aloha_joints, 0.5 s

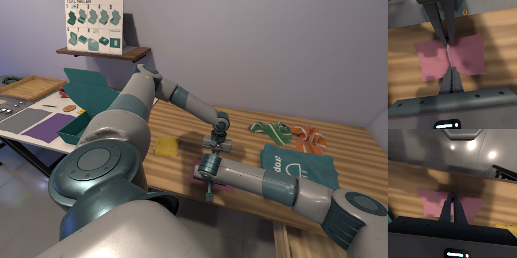R joints 70 -21 -107 90 -127 78 -98, 386 305 824, 25 18 -95, -61 80 0, 9. L joints 86 62 -116 110 90 -64 -97, 462 362 824, -17 -12 -98, -60 80 0, 3. Torso joints 758. Base. Head 52 42. Camera 107 70 1490, 45 58 -67, 79 -62 0
[1.494, 1.082, -2.032, 1.922, 1.568, -1.110, -1.697, 0.02, 1.230, -0.366, -1.862, 1.579, -2.211, 1.365, -1.719, 0.07, 0.758, 0.000, 0.000, 0.000, 0.907, 0.734]

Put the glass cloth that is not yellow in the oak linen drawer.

[1.612, 1.122, -1.969, 2.004, 1.652, -1.252, -1.665, 0.00, 1.329, -0.345, -1.738, 1.688, -2.119, 1.474, -1.709, 0.05, 0.762, 0.000, 0.000, 0.000, 0.906, 0.734]
